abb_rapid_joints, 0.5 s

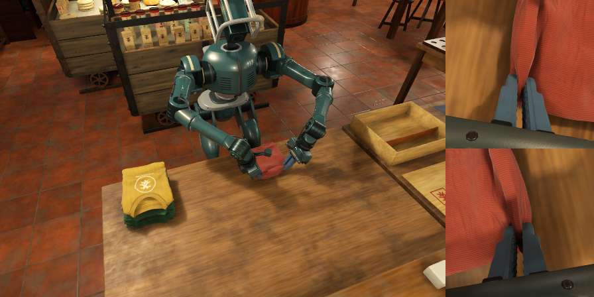R joints 95 23 -106 63 -54 69 -57, 572 -76 823, -7 44 -89, 100 -2 -9, 8. L joints 88 22 -91 63 -68 74 -51, 568 51 823, -7 -45 -89, -100 -1 8, 8. Torso joints 259. Base. Camera 1260 -441 1691, -70 22 -68, 32 95 -2
T_ROB_R: MoveAbsJ [95.4,23.3,-106.1,62.8,-54.0,68.6,-56.9], vmax, fine, tool0;
T_ROB_R: g_MoveTo 8.3;
T_ROB_L: MoveAbsJ [87.5,22.0,-90.6,63.1,-67.9,74.0,-51.2], vmax, fine, tool0;
T_ROB_L: g_MoveTo 7.6;
Set_torso [259.4];
Set_base [0.0,0.0,0.0];

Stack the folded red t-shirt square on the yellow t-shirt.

T_ROB_R: MoveAbsJ [96.1,23.9,-106.1,64.3,-54.4,68.5,-56.4], vmax, fine, tool0;
T_ROB_R: g_MoveTo 5.3;
T_ROB_L: MoveAbsJ [88.3,22.6,-90.8,65.0,-68.4,73.8,-49.8], vmax, fine, tool0;
T_ROB_L: g_MoveTo 5.5;
